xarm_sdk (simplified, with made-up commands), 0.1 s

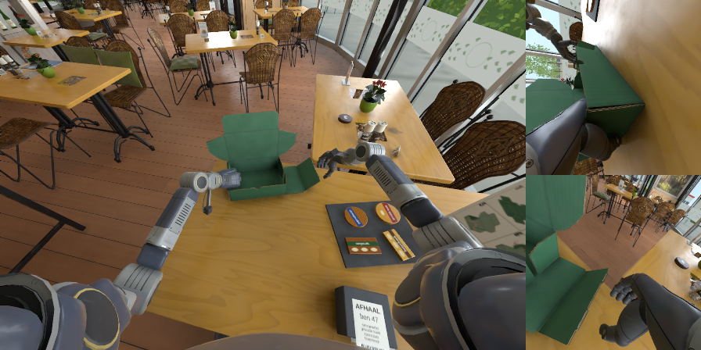R 601 -302 46, -8 25 -97, 99 9 -6, 52, tips 15 13 124, 21 80 125, 4 80 125, -13 80 121, -27 83 109. L 576 115 22, 60 14 -78, -13 99 8, 3, tips 15 -37 123, 18 -55 123, 5 -55 125, -12 -55 120, -28 -53 109. Base. Head -3 52. Camera 106 -5 658, 62 -3 -78, -5 -100 0
right.set_servo_cartesian([601.4, -302.2, 46.0, -176.3, -14.6, 94.2])
right.set_gripper_position(459)
right.move_thumb(15.1, 13.4, 124.1)
right.move_index(21.0, 80.1, 125.1)
right.move_middle(3.9, 80.3, 124.9)
right.move_ring(-12.8, 80.4, 121.5)
right.move_little(-27.5, 83.1, 109.5)
left.set_servo_cartesian([576.4, 114.8, 21.8, 174.2, 37.9, -176.1])
left.set_gripper_position(27)
left.move_thumb(14.7, -36.7, 123.1)
left.move_index(17.5, -54.6, 122.9)
left.move_middle(4.9, -54.9, 125.0)
left.move_ring(-11.8, -55.1, 120.3)
left.move_little(-27.6, -53.4, 109.0)
base.move(0.0, 0.0, 0.0)
head.move(-2.9, 51.6)

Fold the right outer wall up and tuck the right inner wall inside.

right.set_servo_cartesian([601.2, -292.7, 33.0, -178.0, -16.5, 94.7])
right.set_gripper_position(462)
right.move_thumb(15.1, 13.2, 124.1)
right.move_index(21.0, 80.2, 125.1)
right.move_middle(4.0, 80.9, 124.9)
right.move_ring(-12.7, 80.5, 121.5)
right.move_little(-27.5, 83.2, 109.4)
left.set_servo_cartesian([575.6, 112.5, 8.6, 174.3, 39.8, -176.6])
left.set_gripper_position(0)
left.move_thumb(20.7, -74.7, 100.8)
left.move_index(19.4, -38.6, 115.1)
left.move_middle(5.0, -41.2, 118.1)
left.move_ring(-11.5, -52.6, 119.4)
left.move_little(-26.9, -52.1, 108.5)
head.move(-2.8, 51.5)
